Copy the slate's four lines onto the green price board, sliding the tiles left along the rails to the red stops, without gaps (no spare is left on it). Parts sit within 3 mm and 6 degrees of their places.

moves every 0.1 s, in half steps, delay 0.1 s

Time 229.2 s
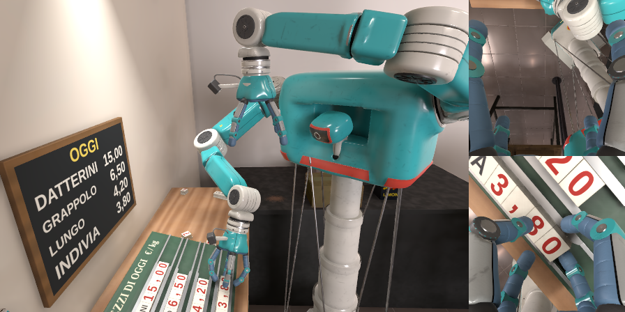C518 R485634395473588461494539592040t500473623i527500623m500527624r473500623e472567482 L507539398501600500432500573126t500573623i573500623m500427623r427500623e568498362

R499498469
R501498479
R501498487
Rm500496499
hold
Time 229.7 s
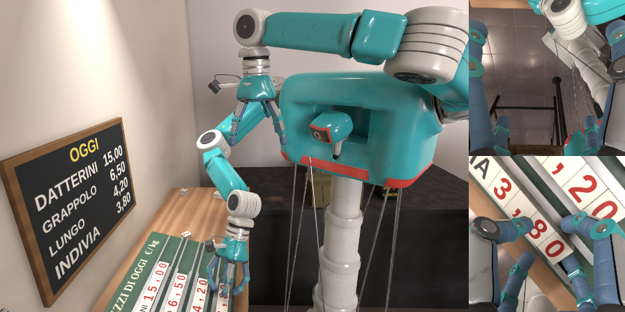C518 R484633389473588461494539592044t500473623i527500623m500531624r473500623e475567475 L507539399501600500432500573126t500573623i573500623m500427623r427500623e568499362

Rm500493499
Rm500492499
R501498499t500495501i505500500m500496499r495500500
R502494504t500486501i513500500m500506499r487500500
R503490511t500486501i514500500m500509499r486500500
R505484515t500490500m500511499
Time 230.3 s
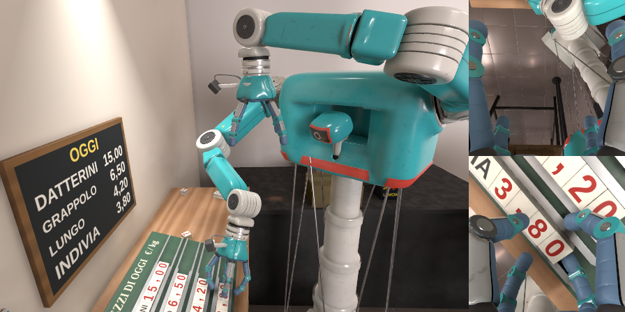C518 R485633389473588461494539592058t500463624i536500624m500535623r464500624e475566476 L507539398501600500432500573126t500573623i573500623m500427623r427500623e568499362

R506474520m500507500
R506460535501500499500
R503448552504500498500
R495444570508500494500i501500500
R487448581514500491500
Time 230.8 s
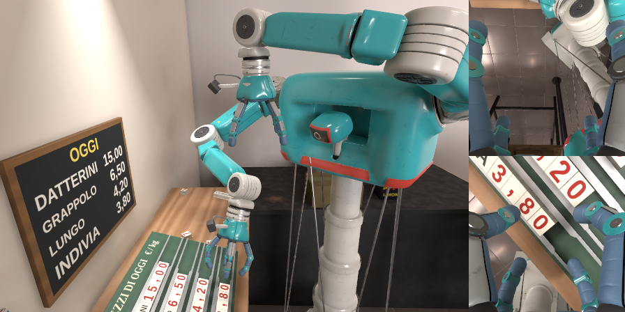C518 R485623398474589463494537593069t500459624i541500623m500541623r459500623e470563482 L507539398501600500432500573126t500573623i573500623m500427623r427500623e568499362

R481454588518500489500
R479458590521500487500
R478462591522500485500
R476464590521500487500
R476464590521500487500
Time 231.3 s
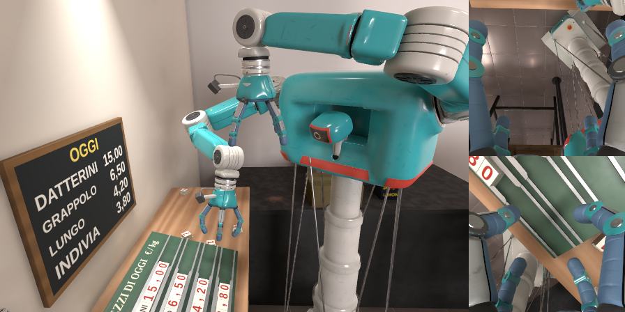C518 R480613423485597479498521598069t500459624i541500623m500541623r459500623e460553499 L507539398501600500432500573126t500573623i573500623m500427623r427500623e568499362

R479464587522500485500e482450560
R483468577522500485500
R487472561519500488500
R492478541514500491500
R495484526508500494500
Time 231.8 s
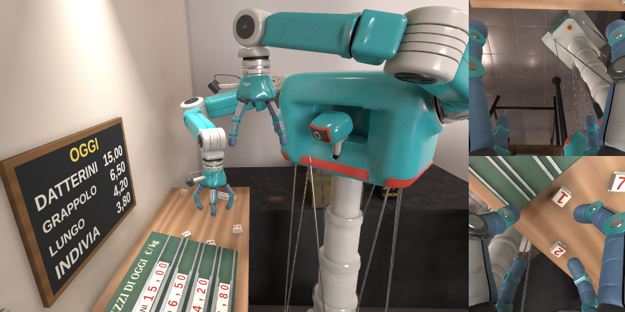C518 R475605444498600497499503600069t500459624i541500623m500541623r459500623e456541513 L507539398501600500432500573126t500573623i573500623m500427623r427500623e568498362

hold
hold
hold
hold
hold
